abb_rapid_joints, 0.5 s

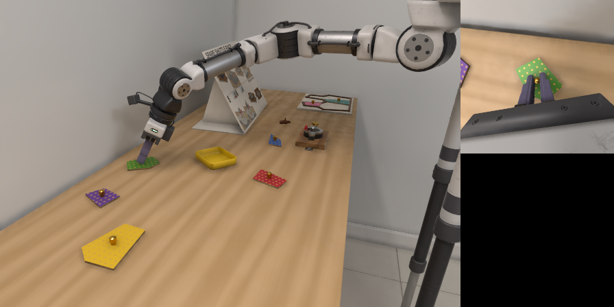R joints 16 89 -105 80 74 -55 -136, 866 279 822, 38 21 -90, 47 -88 -1, 12. Torso joints 651. Base. Camera 259 989 1217, 40 -83 -39, -90 -44 2
MoveAbsJ [15.7,89.0,-105.1,79.7,73.8,-54.6,-136.4], vmax, fine, tool0;
g_MoveTo 11.8;
Set_torso [650.8];
Set_base [0.0,0.0,0.0];

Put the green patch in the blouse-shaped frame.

MoveAbsJ [18.1,92.2,-102.9,83.7,75.2,-57.7,-134.4], vmax, fine, tool0;
g_MoveTo 0.0;
Set_base [-0.2,-0.2,0.0];
